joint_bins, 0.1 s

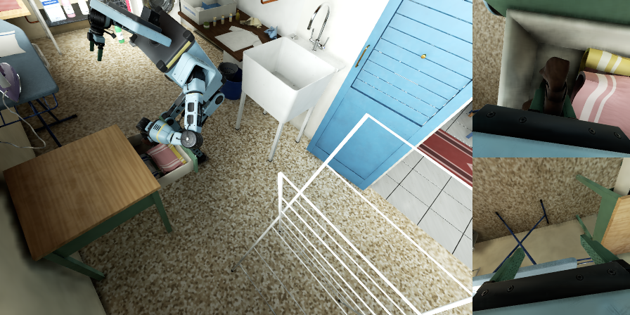R joints 117 76 -52 140 91 -100 62, 406 -316 962, 41 0 -91, 0 100 0, 110. L joints 73 46 -72 117 66 -80 63, 352 160 598, -19 -22 -96, -1 98 -22, 21. Torso joints 293. Base. Camera 640 1185 1806, -43 -40 -81, -77 63 10

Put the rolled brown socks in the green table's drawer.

128 128 128 128 128 128 128 255 128 127 127 127 127 127 128 46 128 128 128 128
